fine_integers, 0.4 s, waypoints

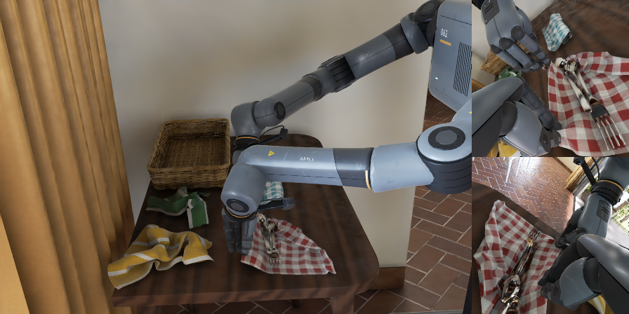R 599 46 72, 1 0 -100, 15 99 0, 0, tips 16 40 123, 24 49 124, 6 46 124, -13 48 121. L 627 173 44, 1 1 -100, -14 99 1, 0, tips 15 -35 123, 23 -47 124, 6 -44 123, -13 -48 121. Base. Camera 647 1064 648, -1 -92 -40, -100 3 -4
59926,4568,7150,2331,31270,20,0,1579,3992,12342,2368,4945,12447,560,4578,12382,-1260,4756,12136,62655,17268,4397,-2222,31262,94,0,1541,-3490,12278,2349,-4720,12371,560,-4398,12254,-1261,-4767,12129,0,0,0

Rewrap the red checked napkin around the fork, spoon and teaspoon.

59121,4390,7350,2306,30631,92,0,1927,6016,11539,2274,4021,11978,560,4141,12158,-1214,4753,12135,61155,17311,5397,-2187,30843,101,0,1898,-5185,11671,2265,-3712,11945,560,-4208,12115,-1215,-4764,12128,0,0,-2
